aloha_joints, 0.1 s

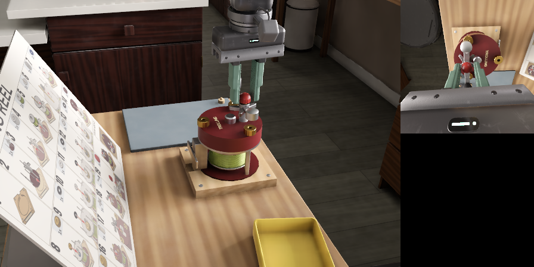R joints -20 37 86 0 57 -100, 548 111 160, 0 0 -100, 87 49 0, 26. Torso joints 471. Camera 480 811 515, 17 -83 -53, -98 -21 1
[-0.353, 0.653, 1.496, 0.003, 0.996, -1.737, 0.24, 0.471]

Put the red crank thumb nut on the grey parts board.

[-0.357, 0.652, 1.502, -0.005, 0.987, -1.231, 0.24, 0.471]
